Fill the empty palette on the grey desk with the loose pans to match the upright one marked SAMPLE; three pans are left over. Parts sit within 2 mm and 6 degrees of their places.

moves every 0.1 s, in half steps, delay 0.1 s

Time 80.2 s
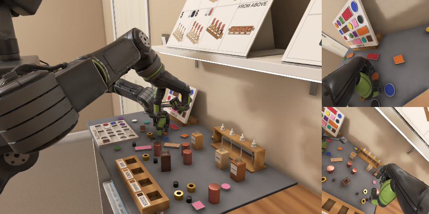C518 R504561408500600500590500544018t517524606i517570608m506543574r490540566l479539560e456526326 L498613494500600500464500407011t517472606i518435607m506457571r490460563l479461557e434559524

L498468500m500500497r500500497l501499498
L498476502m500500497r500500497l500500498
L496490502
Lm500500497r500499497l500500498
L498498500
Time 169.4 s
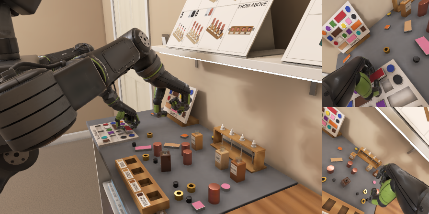C518 R504561408500600500590500544018t517524606i517570608m506543574r490540566l479539560e456525326 L458610502494599492409491459012t517472606i518435608m506455563r490457555l478458551e403530558

L500504504
L500500506
L500500504
L498502502502500500500
L498502500510500495500
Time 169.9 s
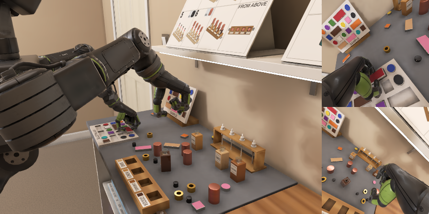C518 R504561408500600500590500544018t517524606i517570608m506543574r490540566l479539560e456525326 L459611503494599492409491459012t517472607i518435608m506455563r490457555l478458551e403531558

L496500498518500491500
L498500498514500493500
L498500500
hold
hold
hold
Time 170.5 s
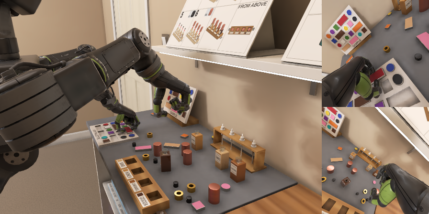C518 R504561408500600500590500544018t517524606i517570608m506543574r490540566l479539560e456525326 L459612503498600501409499458012t517472607i518435608m506455563r490457555l478458551e407532556

Lt500498499i501504498
Lt500499500i500501500
Lt500502500i500498500
hold
hold
hold
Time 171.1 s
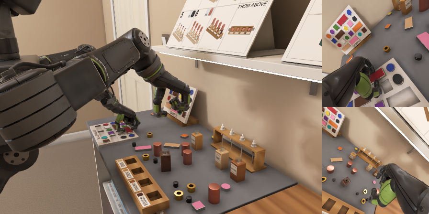C518 R504561408500600500590500544018t517524606i517570608m506543574r490540566l479539560e456525326 L459612503498600501409498458014t517474607i518434608m506455563r490457555l478458551e407532556

L498496500
L498490500
L500480506500500498500t499503500i499496500m500501502r500501502l500501501
L503470516m500501506r500502504l500502504e480476509
L506462530t500502500m500502507r500502507l500501503e469470512
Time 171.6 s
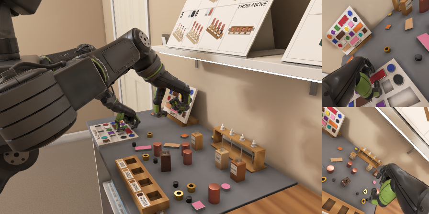C518 R504561408500600500590500544018t517524606i517570608m506543574r490540566l479539560e456525326 L459610503498600501409498458015t517474607i518433608m506455563r490457556l478458551e406531556

L508460544m500500506r500500505l501501505e457472516
L511466547m500499505r500500503
L508474538m500499504r500500502l500500503
L505484522r500500502l500500502
Lr500500502
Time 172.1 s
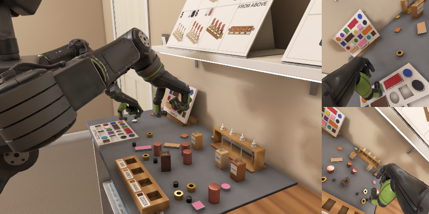C518 R504560408500600500590500544018t517524606i517570608m506543574r490540566l479539560e456526326 L461601513498600501409499458019t517477607i517430608m506456573r490459563l478460557e396525560

Ll501500501
L498498500r500501501l501500501
Lr500501501
Lt500500501i500499502
Lt501505508i499492510
Lt502518516i498479516
Lt499528515i499473512
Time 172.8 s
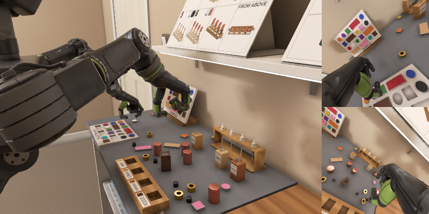C518 R504561408500600500590500544018t517524606i517570608m506543574r490540566l479539560e456526326 L462600514498600501409499458021t517478609i516427612m506456574r490460566l479461559e396524561

Lt500528508i500479505
Lt498518501
Lt498508499i500494499
Li500497499
hold
